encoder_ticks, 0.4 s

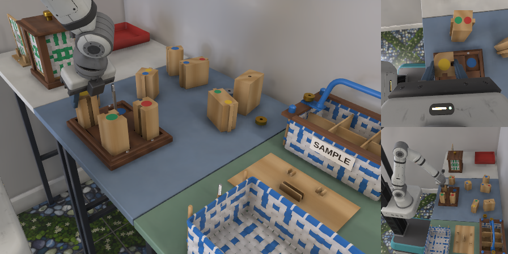R joints -14 13 134 51 39 58, 402 197 90, -3 50 -87, 100 6 0, 43. Torso joints 421. Base. Camera 164 -538 517, 50 65 -57, 80 -60 2
1891,2194,3574,2628,2494,2707,43,421,0,0,2048

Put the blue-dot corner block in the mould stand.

1891,2189,3572,2622,2499,2716,54,421,0,0,2048
